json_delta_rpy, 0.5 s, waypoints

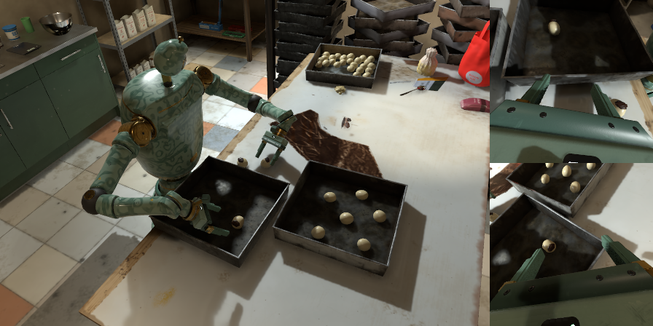R 529 -354 191, 51 51 -69, 71 -71 0, 110. L 498 85 131, -20 -73 -65, -95 30 -4, 78. Base. Camera 1061 -1047 1211, -39 65 -66, 89 46 -6

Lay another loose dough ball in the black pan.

{"right": {"position": {"x": 0.0, "y": -0.2, "z": 0.2}, "rotation": {"roll": -0.1, "pitch": 0.0, "yaw": 0.0}}, "left": {"position": {"x": -32.4, "y": 113.8, "z": -42.9}, "rotation": {"roll": 4.4, "pitch": 0.9, "yaw": -3.9}}, "base": {"forward": 0.1, "left": -0.2, "turn_left": 0.0}}
